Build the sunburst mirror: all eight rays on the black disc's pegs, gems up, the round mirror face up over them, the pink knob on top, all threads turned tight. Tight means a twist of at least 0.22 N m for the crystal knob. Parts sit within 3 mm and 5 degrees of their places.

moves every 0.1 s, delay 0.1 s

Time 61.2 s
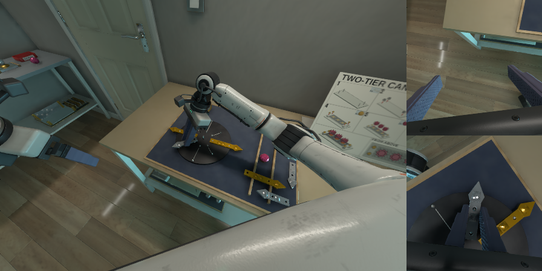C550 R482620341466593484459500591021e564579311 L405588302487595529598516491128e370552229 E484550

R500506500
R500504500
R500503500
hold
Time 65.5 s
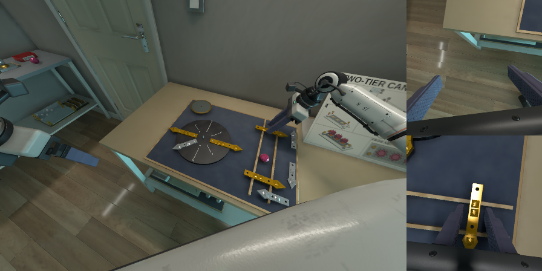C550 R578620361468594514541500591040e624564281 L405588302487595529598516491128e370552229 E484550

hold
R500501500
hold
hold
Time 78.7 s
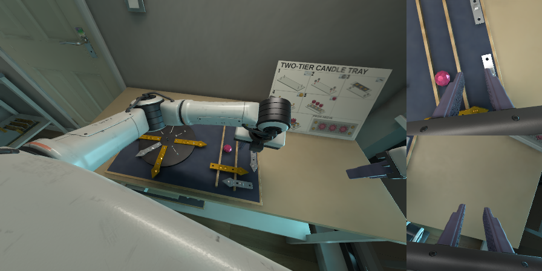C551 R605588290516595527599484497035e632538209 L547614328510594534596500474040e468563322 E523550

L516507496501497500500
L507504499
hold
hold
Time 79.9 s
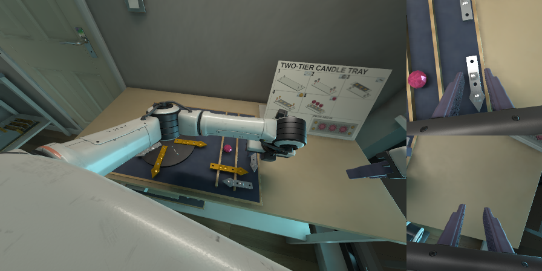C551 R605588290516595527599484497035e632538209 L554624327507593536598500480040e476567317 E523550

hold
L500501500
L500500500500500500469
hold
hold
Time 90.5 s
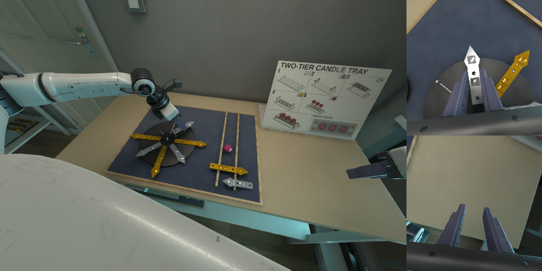C551 R605588290516595527599484497035e632538209 L478616359530593522560500420021e392542310 E523550

L500500500
hold
L500502500
L500507501
L501511501
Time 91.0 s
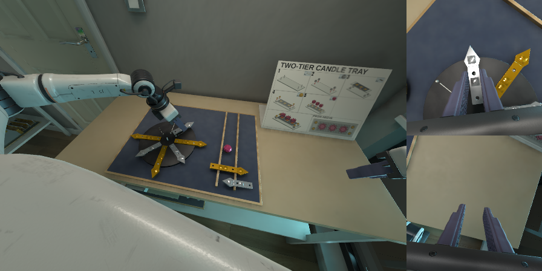C551 R605588290516595527599484497035e632538209 L478617359530593522560500420021e392542310 E523550

L501512500
L500510500
L499507500
L500505501
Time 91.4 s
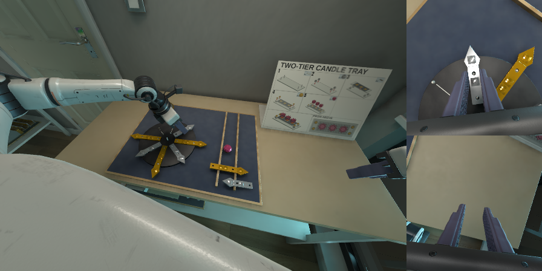C551 R605588290516595527599484497035e632538209 L478622359530593522560500420021e392543311 E523550

L500504500
L500503500
hold
hold
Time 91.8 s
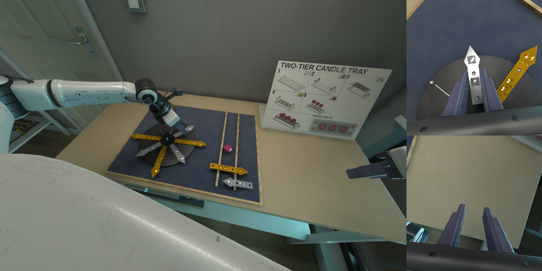C551 R605588290516595527599484497035e632538209 L478623359530593523560500420021e393544311 E523550

L500501500499500501514
hold
L500501500500500500500
hold
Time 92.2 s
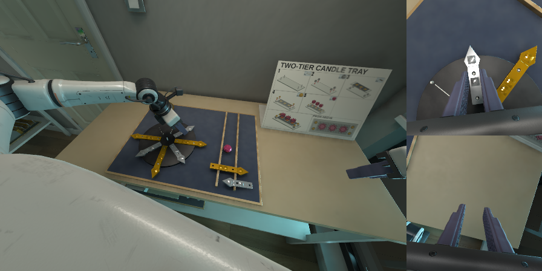C551 R605588290516595527599484497035e632538209 L478623359530593522560500420021e393544311 E523550

hold
L500500500
L500499500
L502491498
L506481494501502501500
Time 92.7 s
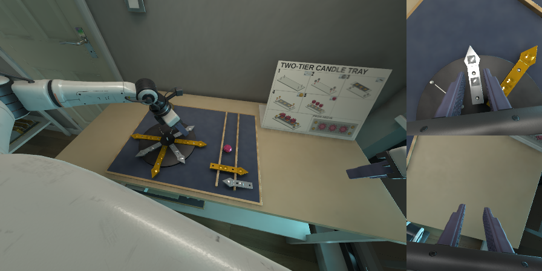C551 R605588290516595527599484497035e632538209 L478623359530593522560500420035e393544311 E523550

L518479482502505503500e507491507
L531481470503509505500
L538487464504511506500
L539492461503512506500
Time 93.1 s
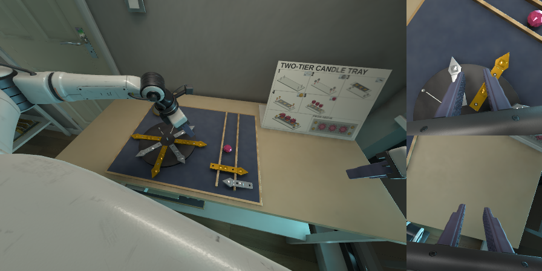C551 R605588290516595527599484497035e632538209 L488615349527593523551506414035e396541314 E523550

L540495460502513505500
L541496460501513505503e543497522
L541497459500513505500e549494521
L541499459498513504504
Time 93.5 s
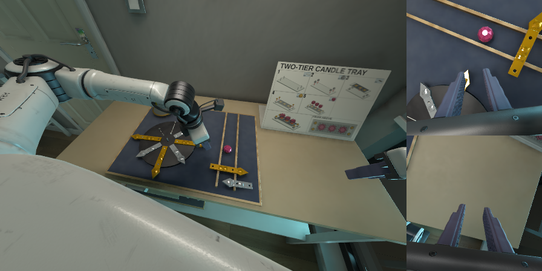C551 R605589290516595527599484497035e632539209 L506613332523595521533513406035e413542324 E523550

L541500459497514504500
L542499459497514503500
L541501458495514502500
L540502459494514501500
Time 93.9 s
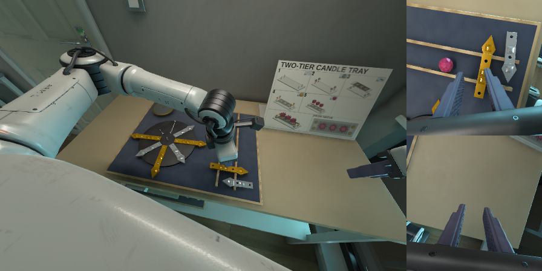C551 R605587290516595527599484497035e632538209 L525612313521597513511510401039e437540330 E523550

L536503464494513500500
L531505469495511500500
L521508479496508499500
L512509489498504499500
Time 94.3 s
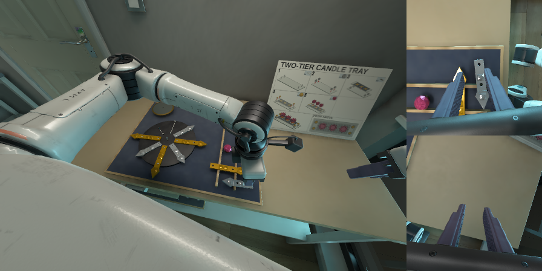C551 R605587290516595527599484497035e632538209 L540614298521598501493502400039e456543329 E523550

L505506496499502499500
L501503499
hold
hold
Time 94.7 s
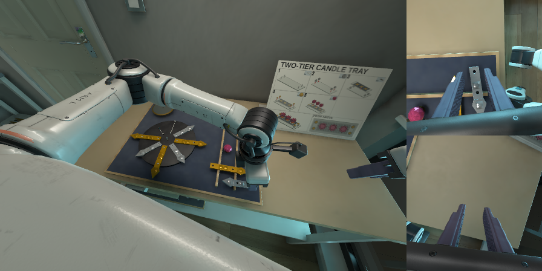C551 R605587290516595527599484497035e632538209 L542616296522598499490501400039e459545329 E523550

L500507500500499501500
L500514500500499503500
L500516500e505505498
L500515500e501504499
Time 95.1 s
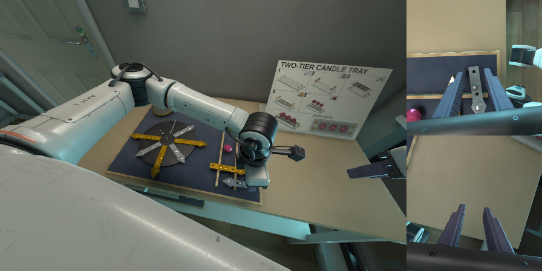C551 R605587290516595527599484497035e632538209 L542620296519598499491500400039e460546328 E523550

L500512500
L500508500
L500504501
hold
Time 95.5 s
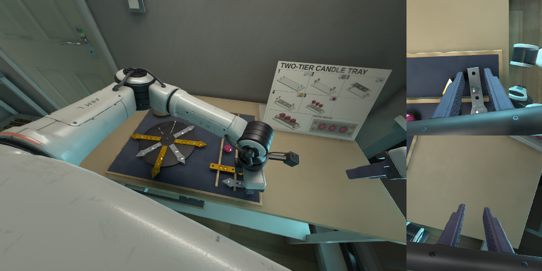C551 R605588290516595527599484497035e632538209 L542625296519598499491500400039e461549328 E523550

L500500500
L500500500500500500470
hold
hold
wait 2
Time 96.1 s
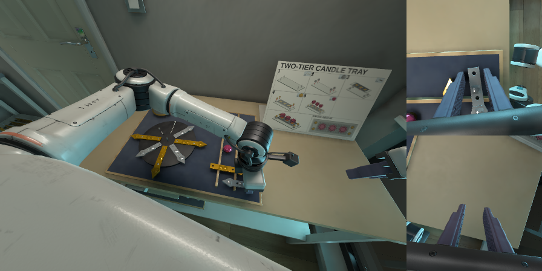C551 R605588290516595527599484497035e632538209 L542626296519598499491501400037e461549328 E523550

hold
L500498500
L498489501
L493481504500502499500
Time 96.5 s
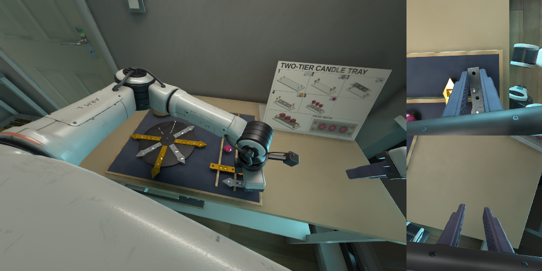C551 R605588290516595527599484497035e632538209 L541625296519598499491500400021e461549328 E523550

L480479514499506499500
L467481523499509498500
L459485528499511497500
L456490529499512498500
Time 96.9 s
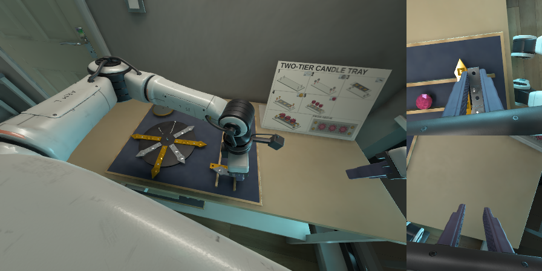C551 R605588290516595527599484497035e632538209 L531616304522597496481500402021e448544330 E523550

L456494530499512498500
L456496530499512498500
L456497530499513498500
L455498530499513498500
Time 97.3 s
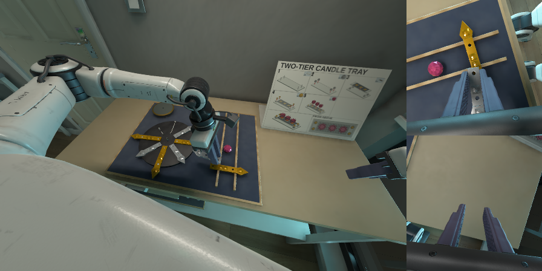C551 R605588290516595527599484497035e632538209 L511613317525596490463500407021e422543327 E523550

L455499530499513498500e460497482
L456499531499513498500e467495483
L456499531499512498500
L455500531498512498500
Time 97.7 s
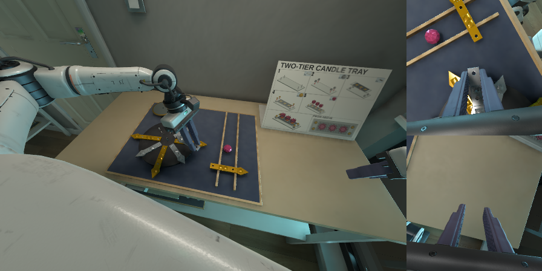C551 R605588290516595527599484497035e632538209 L491612331527595483446500416021e404542319 E523550

L455501531498513498500
L455501530499513498500
L455502530499513499500
L457503530498513499500
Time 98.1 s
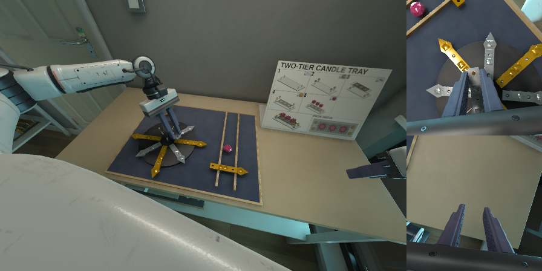C551 R605588290516595527599484497035e632538209 L471612344527593475431500428021e396542314 E523551

L463505526498511499500
L469507521499509499500
L480508514500506500500
L490509508501503500500
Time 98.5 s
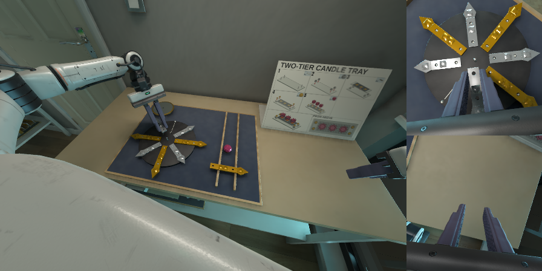C551 R605588290516595527599484497035e632538209 L455614355525592468421500439021e397543314 E523550

L496506503
hold
L500500500500500501500
hold
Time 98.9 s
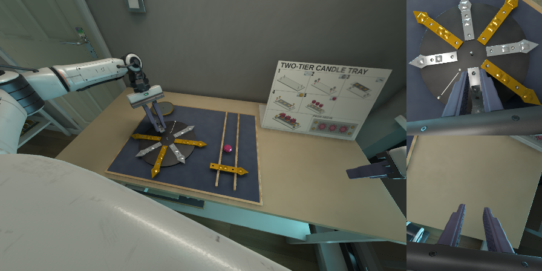C551 R605588290516595527599484497035e632538209 L453616356524592469420500440021e397544315 E523550

hold
L501506500e502498502
L501511500
L501511500
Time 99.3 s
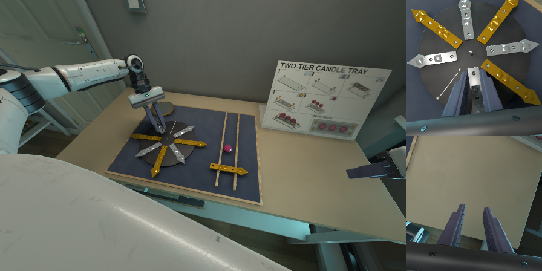C551 R605588290516595527599484497035e632538209 L453618356523592468420500440021e398544315 E523550

L500510499
L500508500
L500507500
L500505500
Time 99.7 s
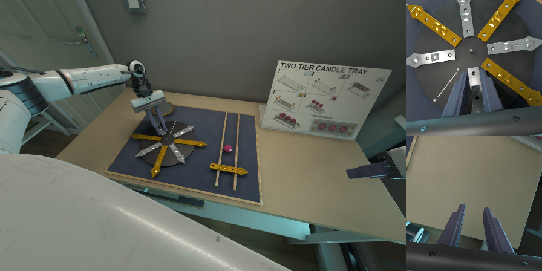C551 R605588290516595527599484497035e632538209 L454622356523592468420500440021e398545315 E523550

L500503500
hold
hold
L500501500500500499514
hold
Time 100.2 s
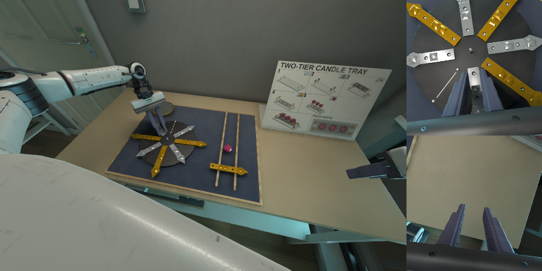C551 R605588290516595527599484497035e632538209 L454623356523592469420500440021e398546315 E523550

hold
hold
hold
hold
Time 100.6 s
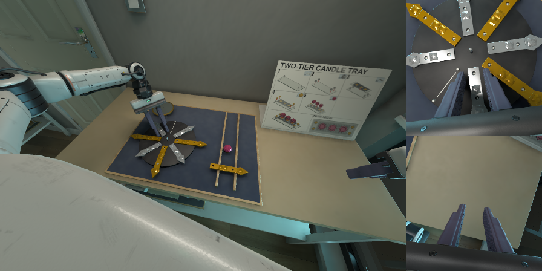C551 R605588290516595527599484497035e632538209 L454624356524592469420500440035e398546315 E523550

L501495499501500501500
L504486498502499501500
L513480493506496502500
L527481483512491504500
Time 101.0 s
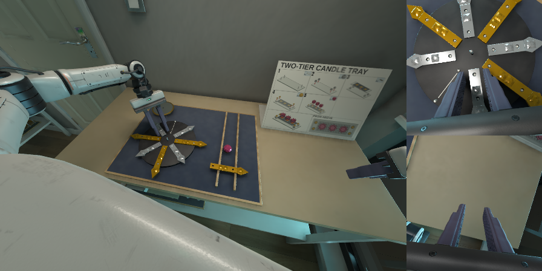C551 R605588290516595527599484497035e632538209 L454621356523593470420501440035e397545315 E523551

L537485476515488505500
L542489473515486504500
L544493472513485502500
L544495471510486500500
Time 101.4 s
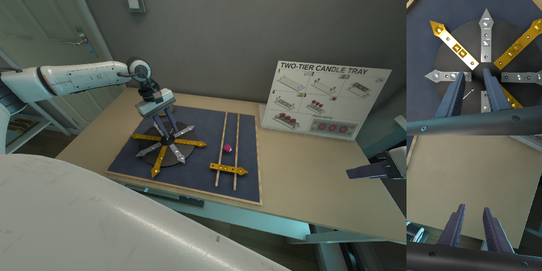C551 R605588290516595527599484497035e632538209 L469614347519598494431509428035e393541311 E523550

L545497471507486499503e522500517
L546498470504486497500e528499520
L547498470501486496504
L547499470497486496500
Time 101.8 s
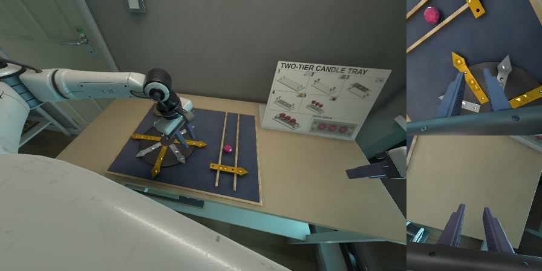C551 R605588290516595527599484497035e632538209 L487613335519598510446519418036e402541318 E523550

L548500470494486495500
L547501470490487494500
L544501472488488493500
L539502475487490494500e527507507
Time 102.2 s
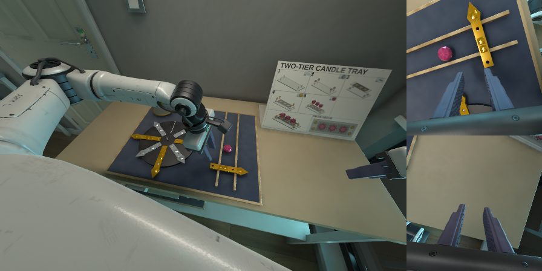C551 R605588290516595527599484497035e632538209 L511612320524597507468515407039e420545326 E523550

L530503481489493495500e518506504
L518505488492496497500e510509501
L509505493495498498500
L504503498
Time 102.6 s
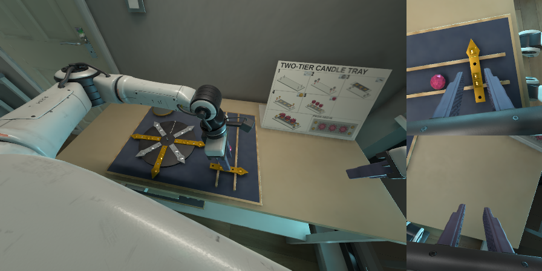C551 R605588290516595527599484497035e632538209 L524614312530595495479501402039e429548328 E523550

hold
hold
L499500500
hold
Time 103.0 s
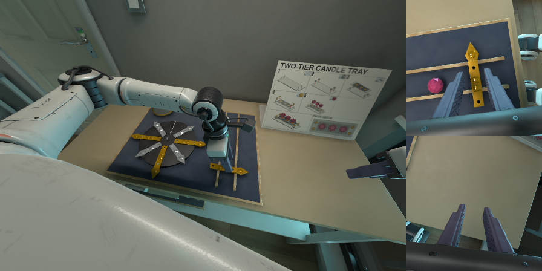C551 R605588290516595527599484497035e632538209 L525614311531595493480500402039e430549328 E523550

L500501500
L500507500
L500514500
L500516501
L500515501
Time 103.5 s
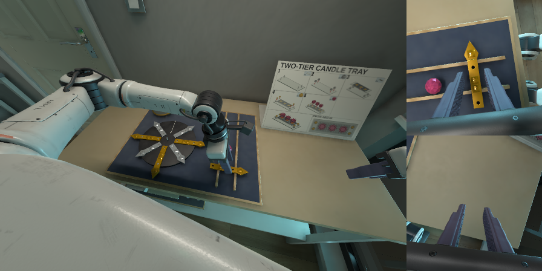C551 R605588290516595527599484497035e632538209 L525618311531595493480500402039e430551328 E523550

L500512500
L500508500500500500470
L500504500
hold
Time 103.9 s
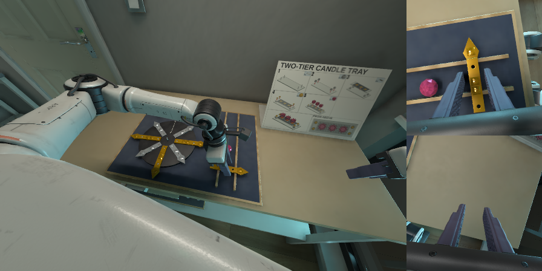C551 R605588290516595527599484497035e632538209 L525623311531595493480500402039e430553327 E523550

hold
hold
hold
L500498500
